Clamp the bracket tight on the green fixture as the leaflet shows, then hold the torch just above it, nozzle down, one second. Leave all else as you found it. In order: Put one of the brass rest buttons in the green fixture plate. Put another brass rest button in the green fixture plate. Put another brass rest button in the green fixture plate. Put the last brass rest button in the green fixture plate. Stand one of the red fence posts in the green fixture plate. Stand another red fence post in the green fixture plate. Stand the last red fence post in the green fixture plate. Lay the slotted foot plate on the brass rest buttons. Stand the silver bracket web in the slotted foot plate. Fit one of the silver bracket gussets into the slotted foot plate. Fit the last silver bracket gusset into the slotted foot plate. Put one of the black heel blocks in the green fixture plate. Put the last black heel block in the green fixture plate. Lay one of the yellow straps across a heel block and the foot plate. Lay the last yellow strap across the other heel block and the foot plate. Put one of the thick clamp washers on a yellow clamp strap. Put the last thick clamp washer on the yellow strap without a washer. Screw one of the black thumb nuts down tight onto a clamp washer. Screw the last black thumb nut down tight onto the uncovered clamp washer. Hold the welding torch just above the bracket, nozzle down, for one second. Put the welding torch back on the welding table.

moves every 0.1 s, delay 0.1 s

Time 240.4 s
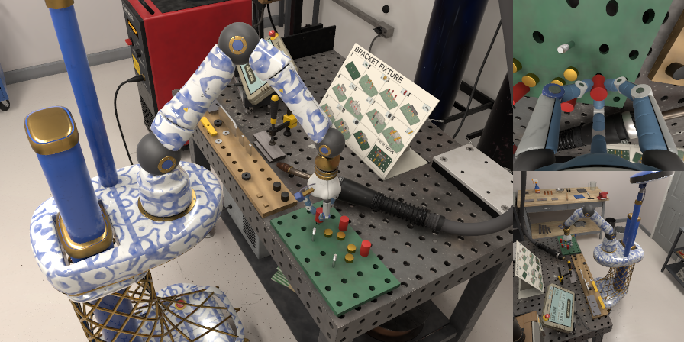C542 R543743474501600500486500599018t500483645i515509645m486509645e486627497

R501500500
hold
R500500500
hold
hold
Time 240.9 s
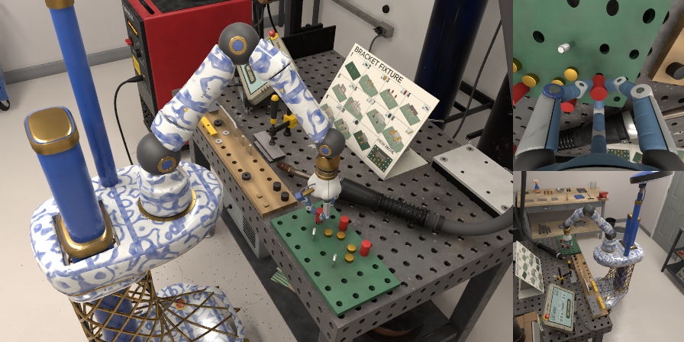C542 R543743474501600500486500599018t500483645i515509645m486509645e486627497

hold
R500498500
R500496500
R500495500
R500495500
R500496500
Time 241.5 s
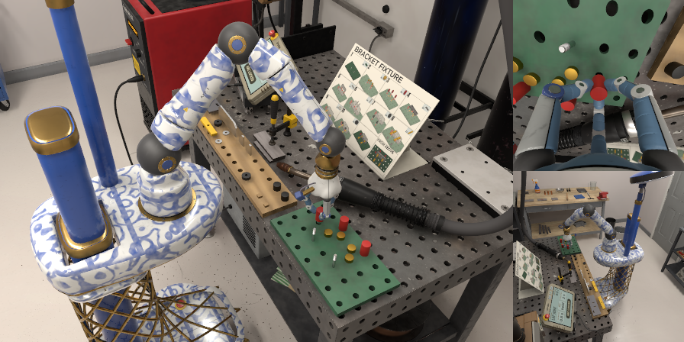C542 R543742474501600500486500599018t500483645i515509645m486509645e486626497

hold
hold
hold
R500500500
R499502499
R499504499
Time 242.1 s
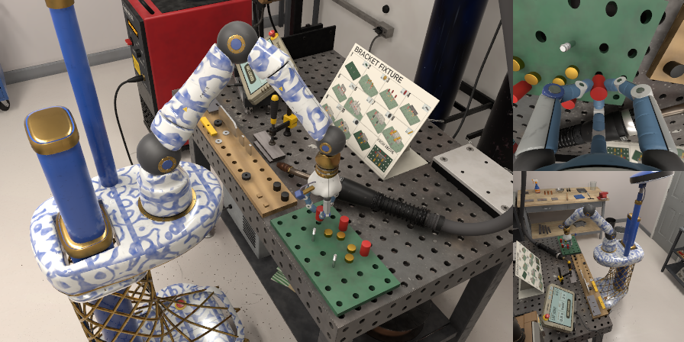C542 R543741474501600500486500599018t500483645i515509645m486509645e485626497

R499505500
R500504500
R500504500
R500504500
R500505500
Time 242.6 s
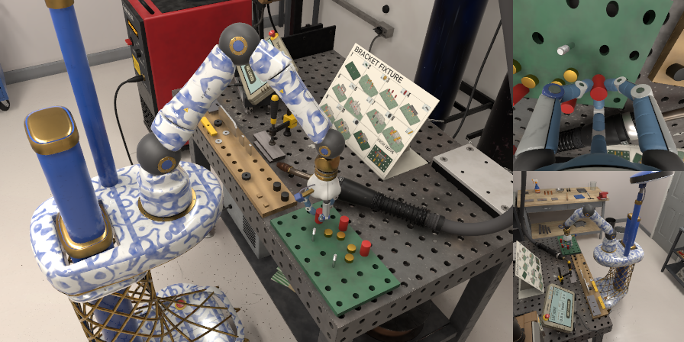C542 R543743474500600500486500599018t500483645i515509645m486509645e486627497

R500504500
R500504500
R500503500
hold
hold
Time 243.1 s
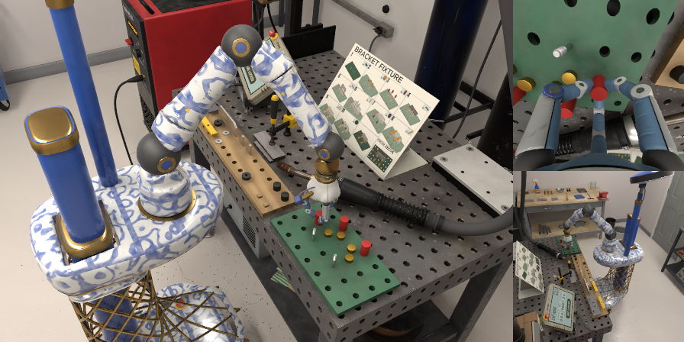C542 R543746474501600500486500599018t500483645i515509645m486509645e488628497

R500500500t500513494i484490491m517490491
R500499500t500499500i499500500m501500500
R500498500i501500500m499500500
R500496500t500499500i501501500m499501500
R500488500t500499499i501501499m499501499
R499479501t500498499i501501499m499501499
R496471506t500490500i508504500m491504500
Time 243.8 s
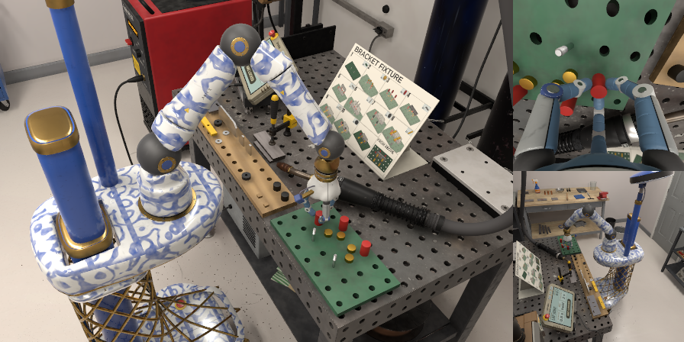C542 R543743474501600501486500599024t500480646i517511646m484510646e486627497

R490469515t500484501i513507501m486507501
R478478531499501501500t500481501i516509501m483509501e469484512
R467491545499502501500t500482501i517509501m483510501e465486516
R461498553t500482500i517509500m483510500e464487515
R460499554500502501500t500482500i517509500m483510500e465488511
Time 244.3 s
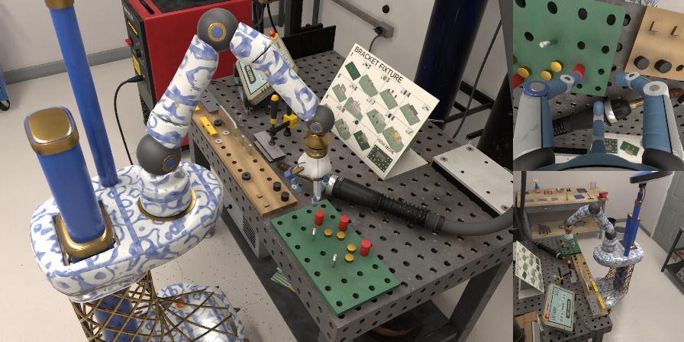C542 R534732485501600500488500599062t500459646i533520647m467519647e472619500

R461499554i512507500e467490509
R460500555500502501500e468492508
R461500554m497502499e471494507
R460500554501502501500e473496508
R461500554m499500500
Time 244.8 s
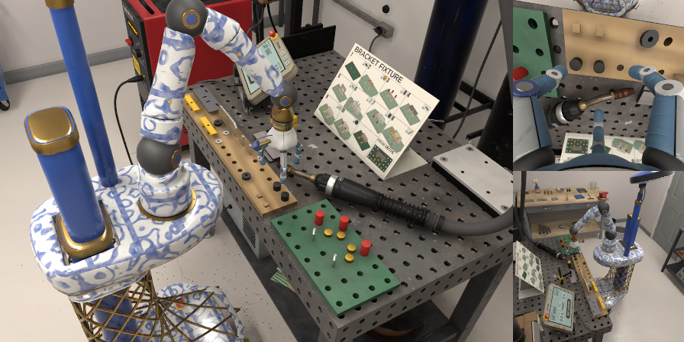C542 R513732513500600499491501600100t500442646i550529647m450529647e454614505

R461500554500502501500
R461500554
R461500554501501500500
R463500555501502500500e479506517
R464500557e479510522
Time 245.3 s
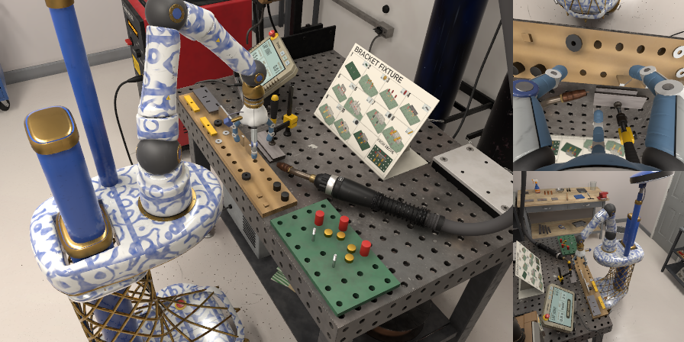C542 R492732541500600499494501600100t500442646i550529647m449529647e442614510

R467500558501501501500e481513524
R469500559501502501500
R470501560
R470501561501502501500
R470501560e485523527
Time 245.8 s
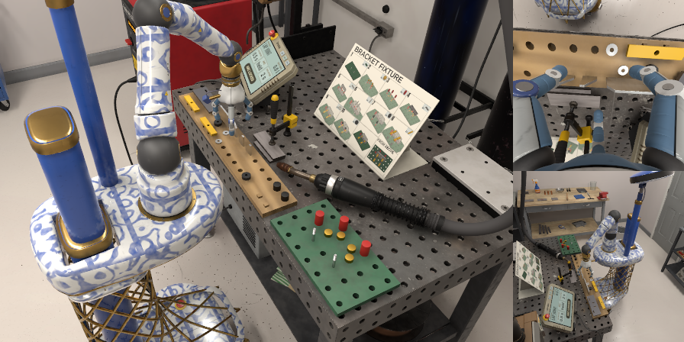C542 R474732571500600499497501600100t500442646i550529647m449529647e432621523

R470500560501501500500
R470501561501501500500
R471501561501502500500
R471501561502502501500
R471502561502502501500e497541529
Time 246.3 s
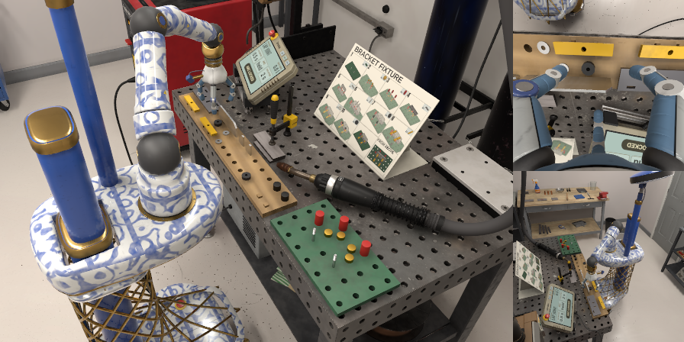C542 R458732602500600498500502600101t500442646i550529647m449529647e425635537

R473505557e501547530
R476511551501501501500e506550527
R486520532
R495526514
R500523504
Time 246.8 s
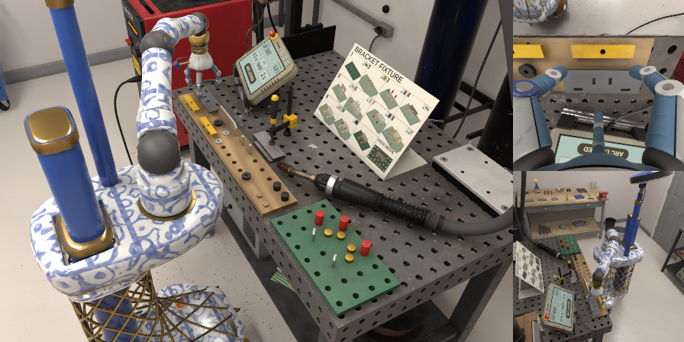C542 R444738628500600498503502600101t500442646i550529647m449529647e426660552

R501516501
R502510500501500500500
R501507499
hold
hold
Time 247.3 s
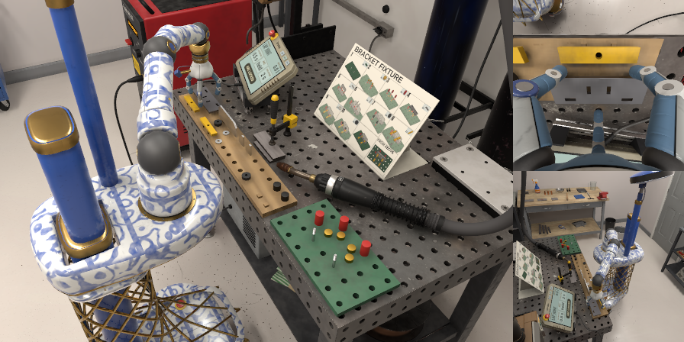C542 R445744629499600500503500600101t500442646i550529647m449529647e426662553

hold
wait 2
R502504501t500506500i496498500m504498500
R503508502500501499500
R503510502i496498500m504498500
R502509501i496498500m504498500
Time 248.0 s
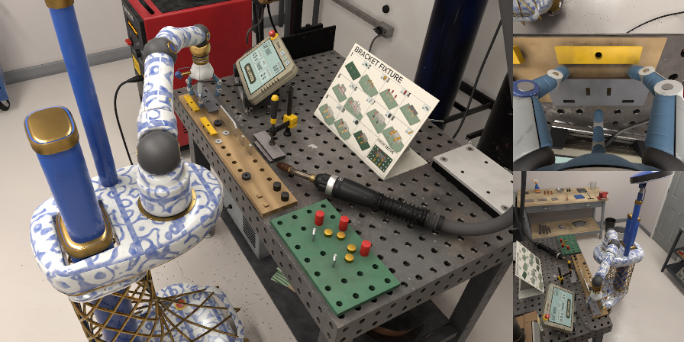C542 R445746629500600500504500600094t500446646i548528647m452528647e427664553

R502507500i496498500m504498500
R501505500t500501500i496497500m504498500
Rt500505500i496497500m504498500
Ri496497500m504497500
Rt500505500i496498500m504497500
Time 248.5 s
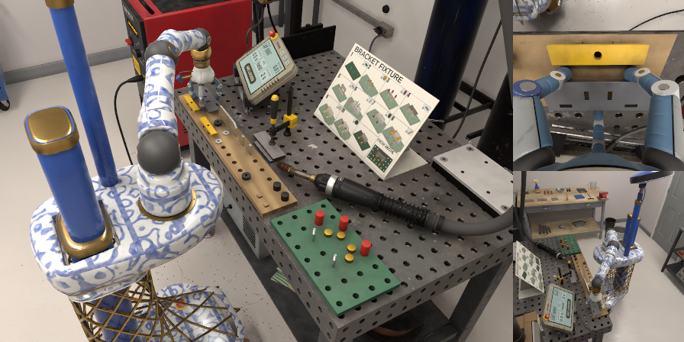C542 R446749630500600500504500600084t500449646i543524647m457525647e427666554

Rt500505500i495498500m500499500
Rt500505500i495498500
Rt500499500
Ri495498500
Rm501500500
Ri495498499
Ri494498499
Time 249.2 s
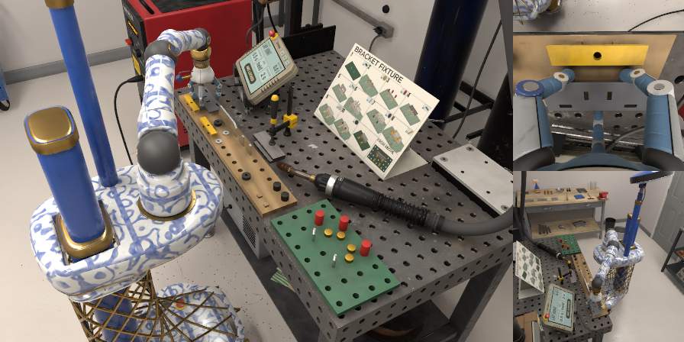C542 R446749630500600500504500600078t500452646i538521647m457524647e427665554

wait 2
Rt500503500m504498499
Rt500510499i488495497m512493498
Rt500516497i480490494m520488496
Rt500516497i477489493m523487495
R501498500t500517496i478491493m525486494
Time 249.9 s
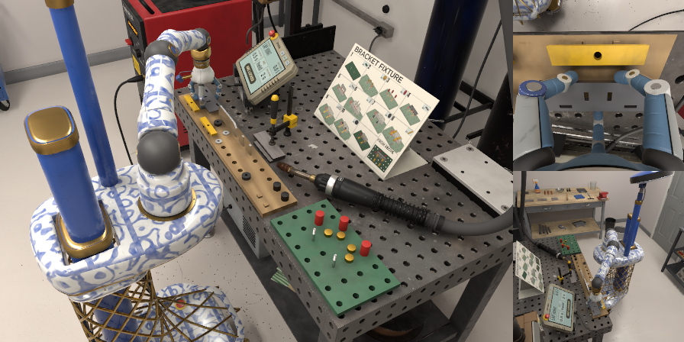C542 R446749630500600500504500600066t500459646i531513645m458524646e427665554

R500490500t500514497i482497495m527484493
R500479499i483501496m526484494
R500464499t500508498i484504496
R502455494i483504496m526483493
R511460476
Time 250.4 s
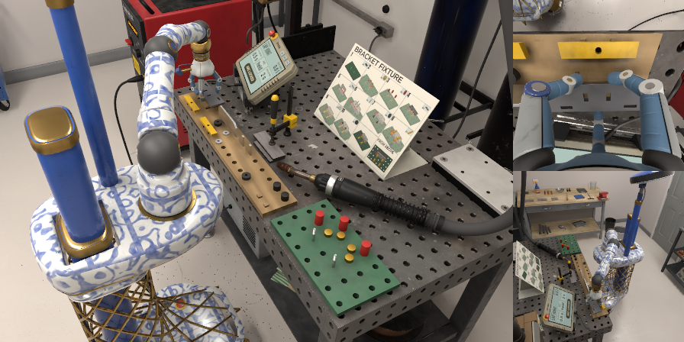C542 R446740630500600500504500600059t500466645i527508644m457525647e427662553

R520472456i483505496e489449473
R526484442e490449469
R528492439
R529497438i483506495
R528498438
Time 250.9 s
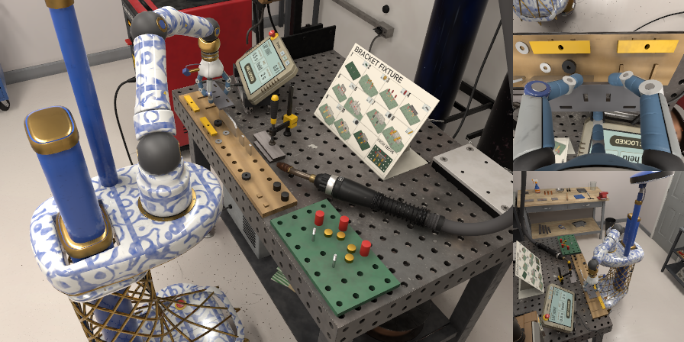C542 R458731605499600501504499600059t500466645i526510644m456524647e425638539

R528497438
R528497438e509473471
R529497438t499506499i483506496e509477473
R529498438
R530498438t500508498i486496495m530485493
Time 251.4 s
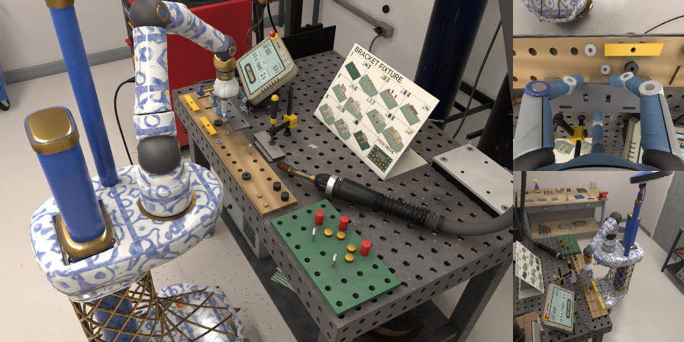C542 R472731573499600501504499600059t500467645i525511645m454524647e430622524

R530497439
R532497440
R535498442e517491480
R537498444t500508497i484501495m526483493e517494485
R538498444e518496486
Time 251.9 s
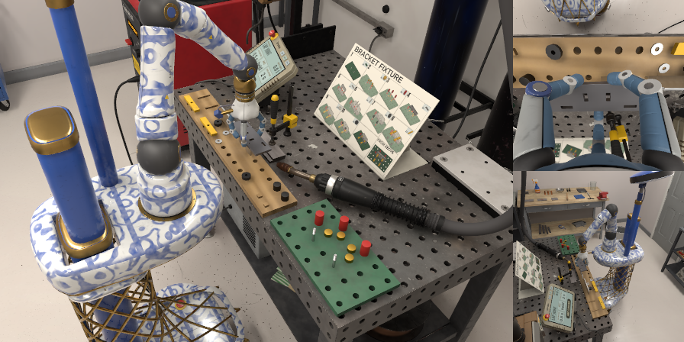C542 R489731543499600501504499600058t500467645i527507644m457525647e439614510

R538498443i483502495m526482493
R538498443
R538498444499500500500i484503495
R538498443
R538498443e526506498
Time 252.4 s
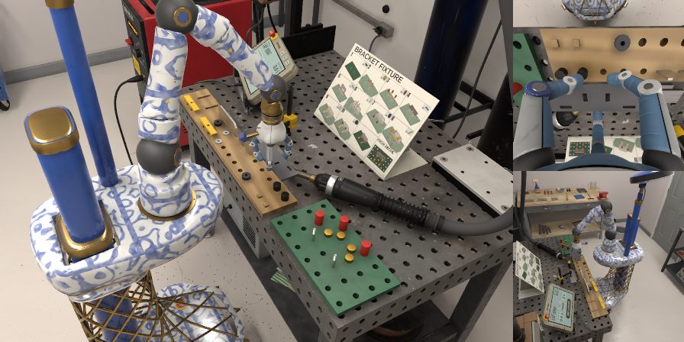C542 R509731514498600501504500600058t500467645i526508644m455524647e451612503

R538498443e528508499
R538499444e532510496
R538499444
R538498443i484504495
R537498443499500499500
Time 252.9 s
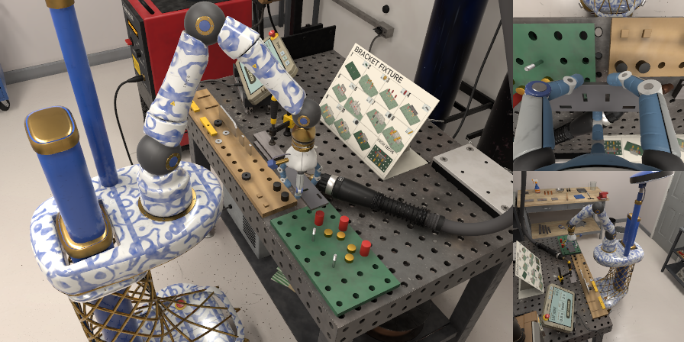C542 R528731485498600500504500600058t500467645i525508644m455524647e467616500

R537498443
R537499444e538520485
R536500446
R532503452
R522510466
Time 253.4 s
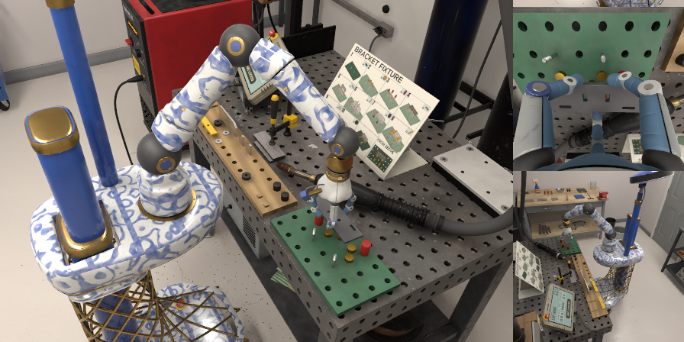C542 R549731454498600499503501600058t500467645i525509644m454523647e490628490

R512518483
R504518496499500499500
R501514500i484504496
R500508500
R500504500
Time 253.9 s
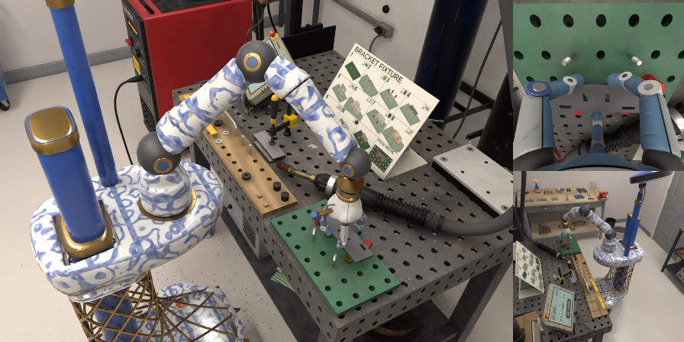C542 R552740449498600498504502600058t500467645i525509644m454523647e497633487

R499501500
hold
hold
hold
hold
R498498502500500497500
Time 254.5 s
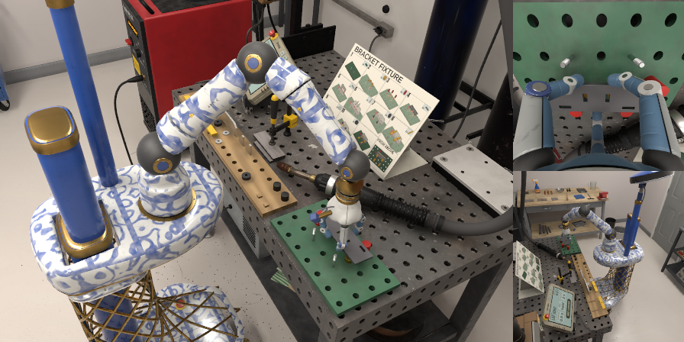C542 R552741449498600498504502600058t500467645i525509644m454523647e497634487

R496498503500500496500
R496499503500500496500
R498501501t500507498i484504495
R499505501
R499509500
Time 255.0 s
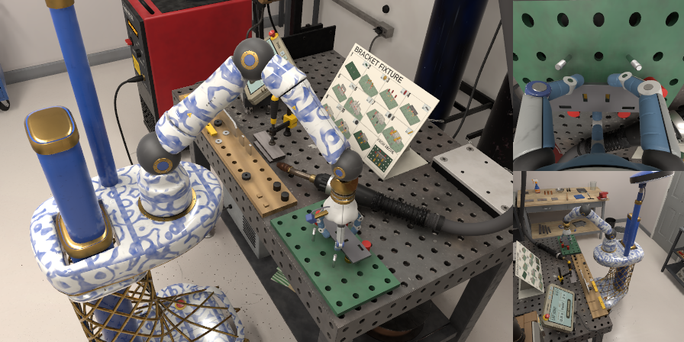C542 R551742450503600498504502600058t500467645i524510644m454523647e495631487

R499512500e506507503
R500511500499500499500e506507503
R500507500
R499504500
R500501501
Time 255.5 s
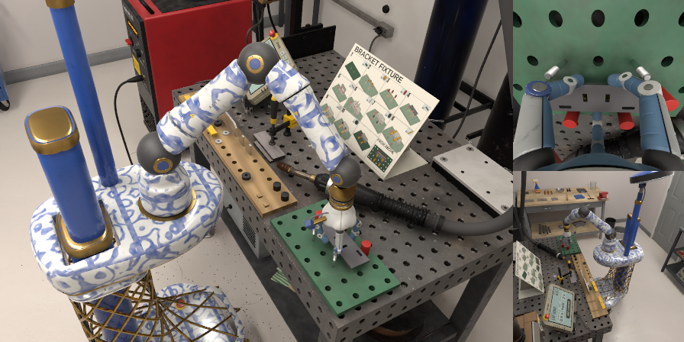C542 R551748450503600497504502600058t500467645i524510645m454523647e497634488

R500500503i487496495m531486493
R500499504
R501498504
Ri486500495m529485493
Ri486501495m528485493
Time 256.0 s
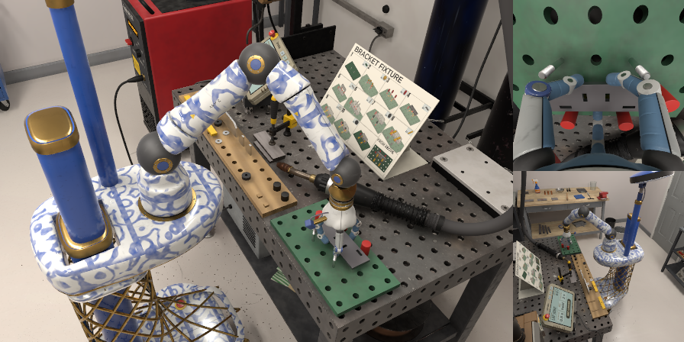C542 R551748451503600497504502600057t500467645i525507644m455524647e498635489

Ri486502495
Rm528484493
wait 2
R500498501500500500500
R501498502500501500500
R501498502500501500500i486503496m528484493
R501498501500501500500
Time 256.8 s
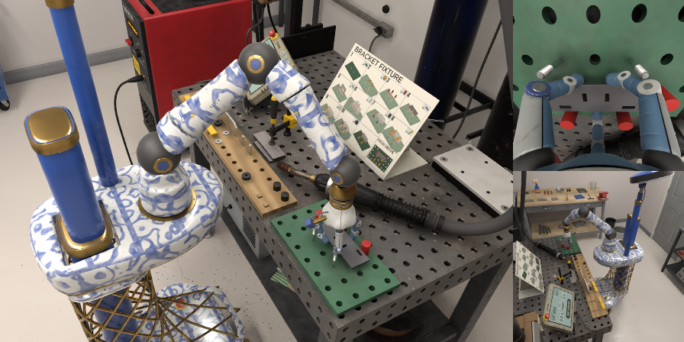C542 R551748452503600497505503600057t500467645i525507644m455523647e498635489

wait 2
Rt500507498i489501497m522486495
Rt500503499i495501499m509495499
Rt500499500i501500500m500501500
R501497501t500499500i501501500m499501500
R501493501t500498500i501502500m499501500
R501490501t500498500i501502500m498501500
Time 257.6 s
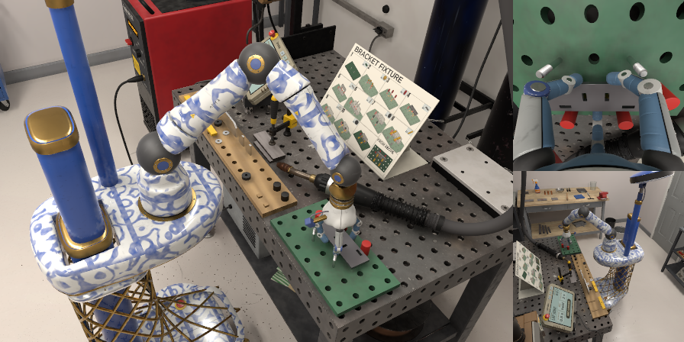C542 R551748452502600497506503600061t500465645i527506644m453524647e498635489

R500485500t500495500i504505500m496502500
R500482500500500501500t500487501i516514502m492506500
R500481499t500482501i521518502m488509499
R500485500t500482501i520517502m488509499
R499492500m493505499
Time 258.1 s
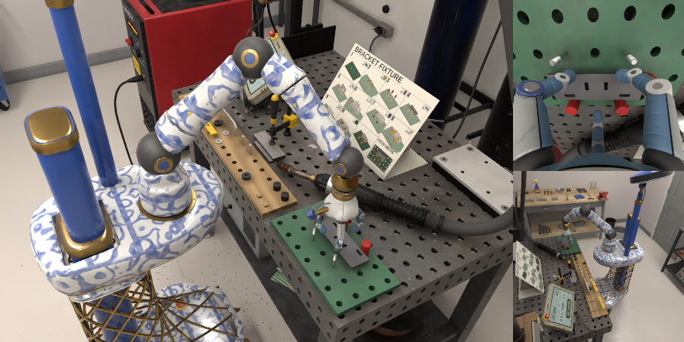C542 R552740452502600497506503600087t500452646i540519646m446530647e494631490

Rm499502500
R500499500m502499500
Ri501501500m503498500
R499500501t500505500i498500500m502499500
R495499509500502500500t500510500i493497500m506497500
R489498519500504500500i490495500m510495500
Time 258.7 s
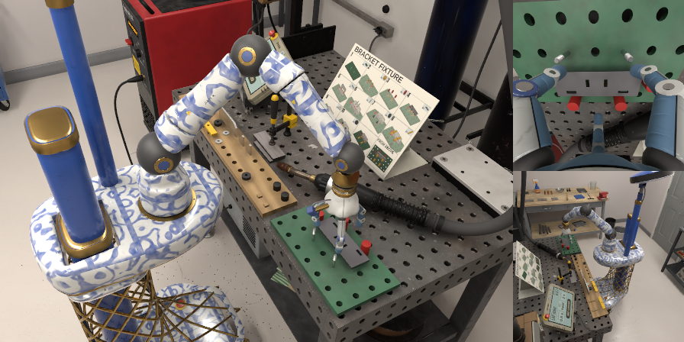C542 R551738452502600497506503600106t500443647i551529647m442533647e492630490

R480497532500507500500i490495500m510494500e481489520
R474496543500509500500t500503500i490494500m510494500e474487526
R469495551501510501500t500502500i490494500m510494500e468485527
R467495556501512501500t500504500i490494500m510494500
R465495558501512501500t500508500i489494500m510494500
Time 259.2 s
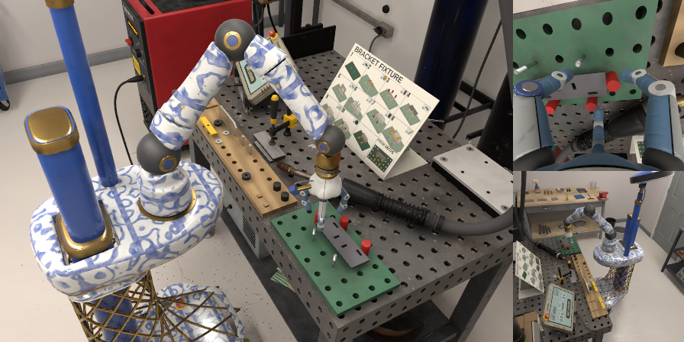C542 R541737470502600497519502598080t500451647i537522647m455526647e482624500

R466495557501512501500t500512500i489493500m510494500
R465495558501512501500t500512500i490494500m511494500e461490519
R465495558501512501500t500512500i495497500m511494500e461493519
R465495558501512501500t500512500i497498500m511494500e462495516
R466495557501512501500t500503499i495497498m503498499e465496513
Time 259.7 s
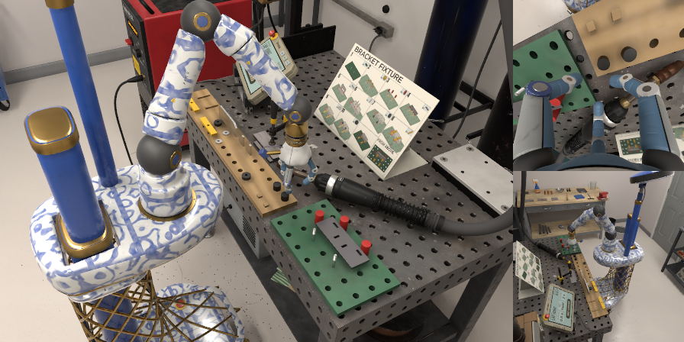C542 R522734500501600499540501592047t500466647i523513647m470517647e461618510

R466495557501512501500t500507497i489494495m509495496e466498512
R466495558501512501500t500503500i500500499m503498500e467500512
R466495558501512501500t500506499i496498498m507496498e468502513
R466496558501512501500t500509497i491495496m511493496e469504514
R466496557501512501500t500499501i502501502m499501501e470507514
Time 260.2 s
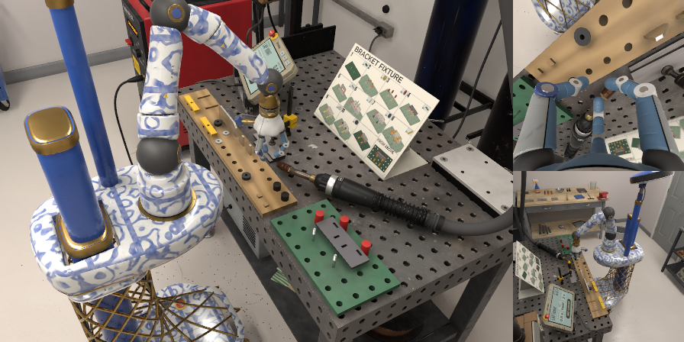C542 R504732530500600499559501581030t500476646i518510645m480512645e443618517

R466496558501513500500i507504503e471509514
R467496559501513500500e473513517
R469498560501512501500e476516520
R472499561501512501500e479520522
R474500561501512500500e482523523
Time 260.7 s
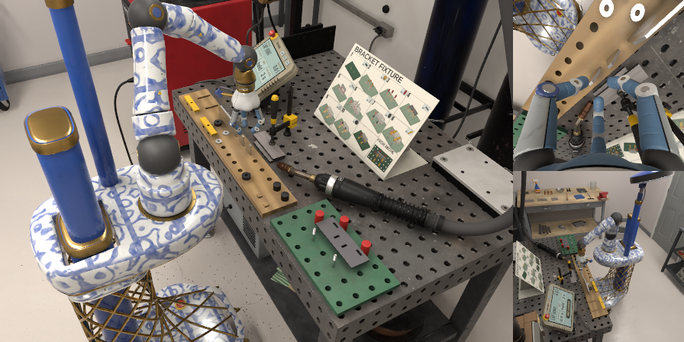C542 R485730563500600499577501564033t500475647i521512646m479512646e425626528

R474501559501511500500e485524522
R476501556501510500500e488524521
R481503545502509501500e492521518
R487505531502506501500
R494509517501503500500
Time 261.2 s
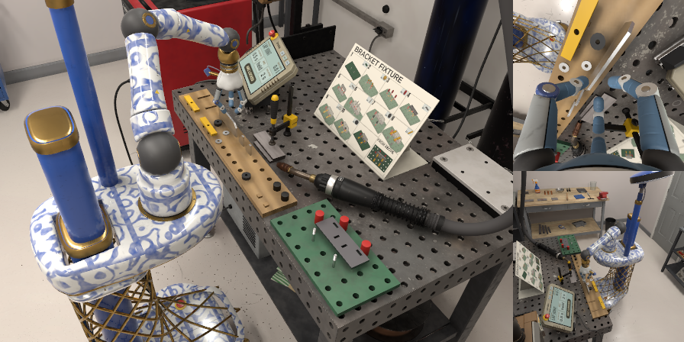C542 R472730590500600500587500549034t500475647i522512646m479513646e419637538

R500511506501501500500
R502510501
R501506499
R500503499
hold
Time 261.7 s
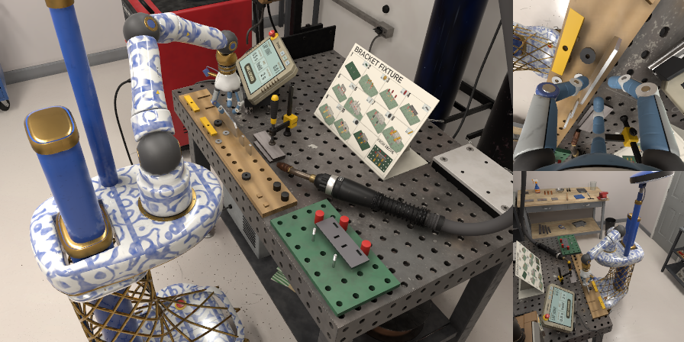C542 R471734592500600500588500547034t500475647i522512646m479513646e419639539

hold
hold
hold
R500506500t500505500i496498500m503498500
R500512499
R500515499t500505500i496498500m504498500
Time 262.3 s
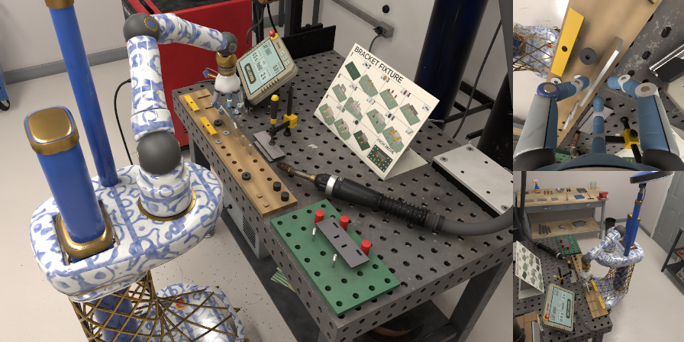C542 R471736592500600500588500547030t500477647i520512646m480512646e419640540

R500514499500501499500t500505500i496498500m504498500
R499512499t500505500i496498500m504498500
R499508500500500500500t500505500i496497500m504498500
R500504500t500505500i496497500m504497500
Rt500505500i496497500m504497500
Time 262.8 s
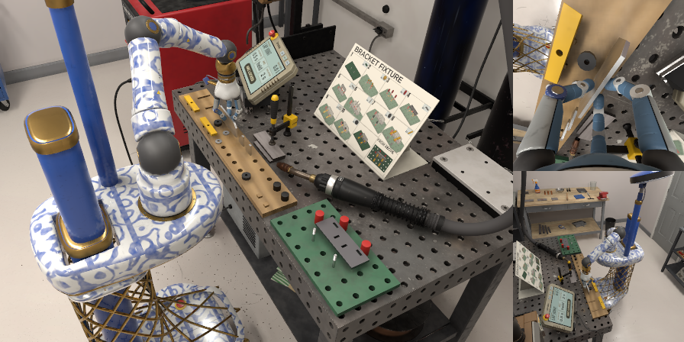C542 R471742592500600500588500547017t500485647i514508647m485509646e419642542

Rt500503500i496498500m504497500
Rt500499500i495498500m504498500
Ri500500499m505497500
Ri501500500m505497500
Rm505497500
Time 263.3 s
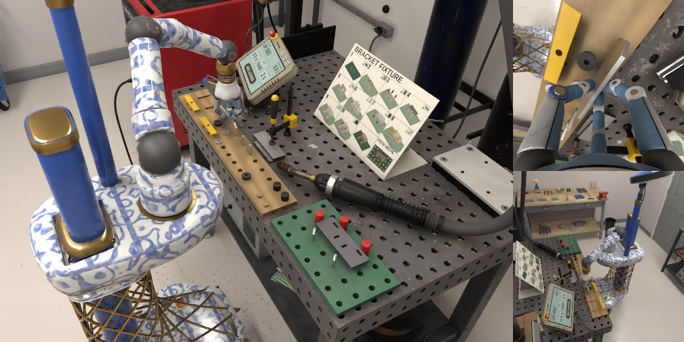C542 R471743592500600500588500547009t500485647i510507646m491506647e420642542

Rm505496499
Rt500507497i493496496m508495495
Rt500513493i485491491m514491489
Rt500518491i481489487m518488485
hold
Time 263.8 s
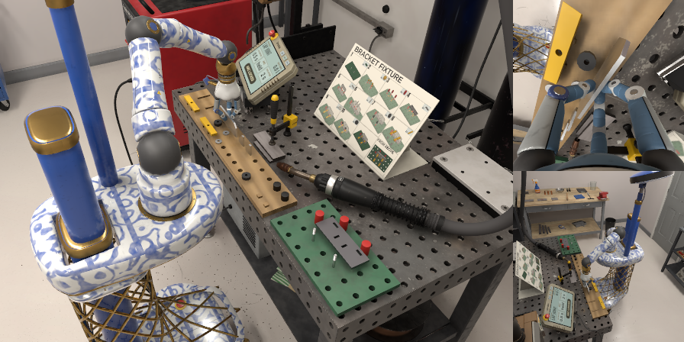C542 R471743592500600500588500547003t500487646i508505645m496504646e420642542

R500497500m516489487
R500488500
R501476499
R503463494e497484487
R507455487e498479482
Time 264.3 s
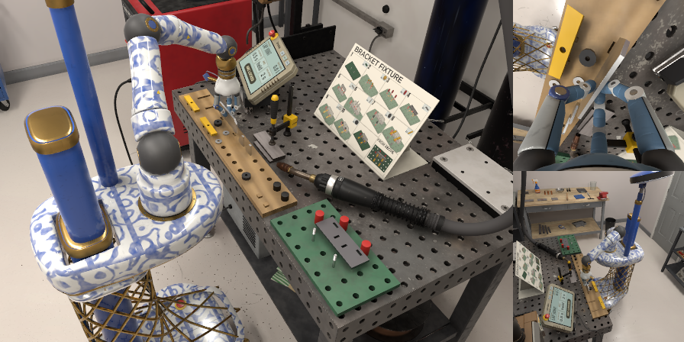C542 R472734591500600501588500547002t500488646i507505644m496504645e419638539

R517464468e504475479
R527480451e510473478
R532492441e514476479
R533496438e517479480
R533499439e519482481
